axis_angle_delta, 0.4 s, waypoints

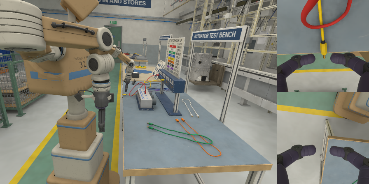R 297 -354 241, 1 0 -100, -29 96 -1, 22, tips 0 -20 130, 0 19 131. L 183 667 43, -14 -3 -99, 22 -98 0, 25, tips 0 21 130, 0 -21 131. Base. Camera 470 -828 550, -10 94 -32, 99 12 5

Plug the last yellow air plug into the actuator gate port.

right position: 0.0 0.0 0.0; gripper: 2.3; thumb: 0.0 0.0 0.0; index: 0.0 0.0 0.0
left position: 0.2 -0.3 0.0; gripper: 2.5; thumb: 0.0 0.1 0.1; index: 0.0 0.0 0.0
base: 0.0 -0.1 0.0
